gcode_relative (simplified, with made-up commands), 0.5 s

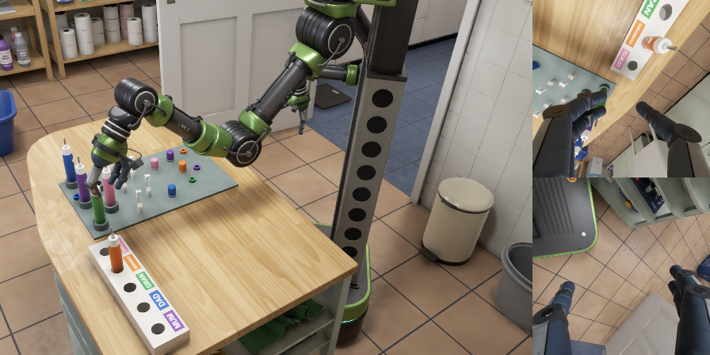R 185 -219 760, 36 0 -93, 93 0 36, 126, tips 0 -75 146, 12 74 147, -12 74 147. L 549 647 1035, 20 -3 -98, 38 92 5, 40, tips 0 29 145, 12 -28 147, -12 -28 147. Base. Camera 103 1579 1806, 6 -80 -59, -99 -12 6

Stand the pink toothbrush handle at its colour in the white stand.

T1 G91 G1 X0.3 Y0.0 Z0.0
T2 G91 G1 X46.3 Y-101.3 Z1.9 A-0.5 B8.1 C-0.5 S39.8
